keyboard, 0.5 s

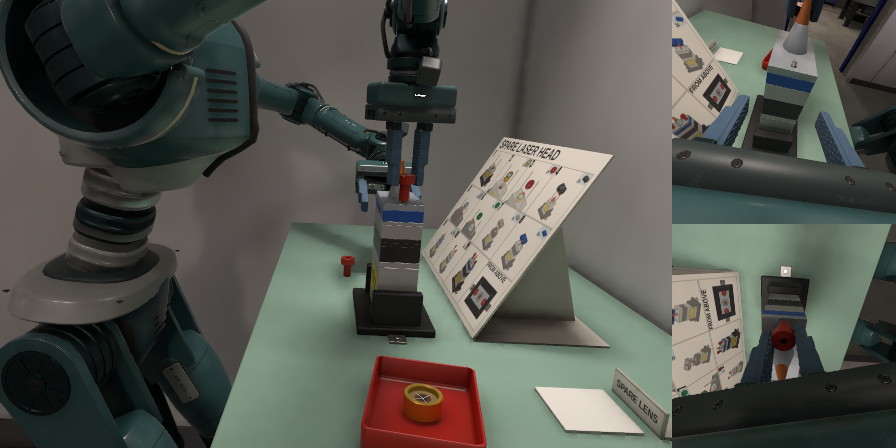R 99 84 673, 1 100 0, -96 1 -30, 25. L 99 149 812, 1 34 -94, -100 0 -1, 76. Base. Camera 304, 1 22 97, 100 -5 0

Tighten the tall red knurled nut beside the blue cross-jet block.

R> f1 q6 z15
